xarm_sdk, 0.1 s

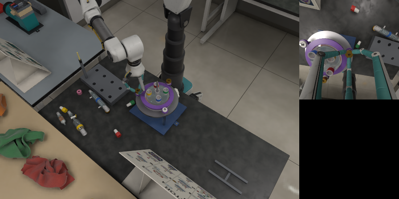R 442 161 179, 0 1 -100, -17 -99 -1, 22, tips 0 -17 199, 15 9 199, -15 9 200. Base. Camera 861 740 1130, -37 -43 -82, -74 67 -2
arm.set_servo_cartesian([442.4, 161.2, 179.3, -179.6, 0.1, -9.8])
arm.set_gripper_position(107)
arm.move_thumb(0.0, -17.1, 199.2)
arm.move_index(14.9, 9.1, 198.9)
arm.move_middle(-15.3, 8.9, 199.5)
base.move(0.0, 0.0, 0.0)

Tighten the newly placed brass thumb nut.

arm.set_servo_cartesian([443.0, 161.0, 179.6, -179.6, 0.2, -48.3])
arm.set_gripper_position(34)
arm.move_thumb(0.0, -1.4, 194.3)
arm.move_index(-3.1, -0.1, 191.9)
arm.move_middle(3.7, -4.3, 191.6)
